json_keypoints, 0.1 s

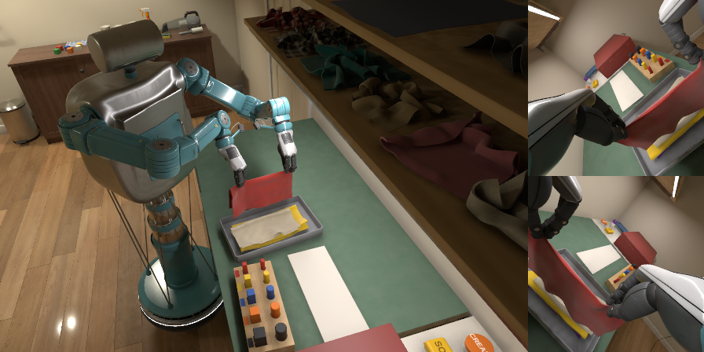R 419 45 223, 0 0 -100, 87 -50 0, 0, tips 11 38 125, 21 51 126, 5 53 126. L 526 191 223, 0 1 -100, -80 60 1, 0, tips 16 -38 125, 20 -52 126, 4 -52 125. Base. Camera 1086 -762 1033, -46 65 -60, 84 53 -6
{"right": {"points": [419.0, 44.8, 343.4, 410.2, 50.0, 223.4, 427.6, 40.0, 223.4], "thumb": [10.5, 37.6, 125.2], "index": [20.8, 51.4, 125.9], "middle": [5.3, 52.8, 125.9]}, "left": {"points": [525.9, 190.4, 343.2, 517.7, 197.1, 223.3, 533.6, 185.1, 223.2], "thumb": [16.5, -37.6, 125.2], "index": [20.3, -52.3, 126.0], "middle": [4.2, -51.7, 125.3]}, "base": [0.0, 0.0, 0.000]}

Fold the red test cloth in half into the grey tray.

{"right": {"points": [418.7, 45.7, 343.6, 410.0, 50.6, 223.6, 427.3, 40.7, 223.6], "thumb": [18.8, 68.2, 111.7], "index": [19.6, 32.9, 117.3], "middle": [5.1, 41.9, 120.2]}, "left": {"points": [525.4, 190.9, 343.6, 517.3, 197.5, 223.7, 533.3, 185.4, 223.6], "thumb": [18.5, -67.3, 112.3], "index": [19.3, -32.8, 116.8], "middle": [5.0, -43.5, 121.1]}, "base": [0.1, 0.1, 0.001]}
